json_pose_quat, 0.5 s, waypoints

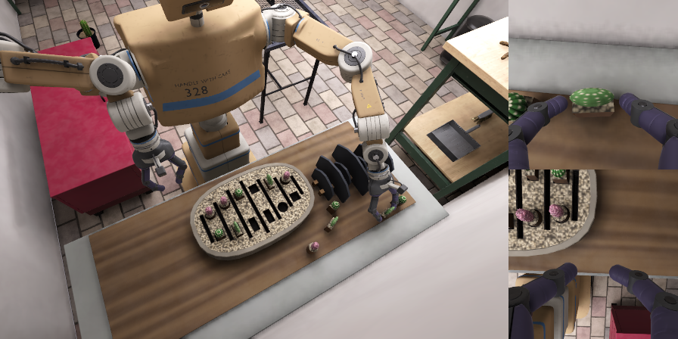R 367 -248 223, 25 0 -97, 0 -100 0, 31, tips 0 -24 146, 0 24 147. L 691 333 53, 65 9 -75, 13 -99 0, 50, tips 0 34 146, 0 -33 146. Base. Camera 725 -198 872, -40 23 -89, 46 89 3
{"right": {"position": [0.367, -0.248, 0.223], "rotation": [0.000, 0.992, 0.001, 0.123], "gripper": 0.031, "thumb": [0.000, -0.024, 0.146], "index": [0.000, 0.024, 0.147]}, "left": {"position": [0.691, 0.333, 0.053], "rotation": [0.023, -0.935, -0.061, -0.350], "gripper": 0.050, "thumb": [0.000, 0.034, 0.146], "index": [0.000, -0.033, 0.146]}, "base": [0.000, 0.000, 0.000]}

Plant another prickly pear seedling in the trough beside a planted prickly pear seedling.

{"right": {"position": [0.367, -0.249, 0.223], "gripper": 0.030, "thumb": [0.000, -0.023, 0.146]}, "left": {"position": [0.690, 0.333, 0.053], "rotation": [0.024, -0.934, -0.065, -0.350], "gripper": 0.034, "thumb": [0.000, 0.024, 0.146], "index": [0.000, -0.025, 0.147]}}
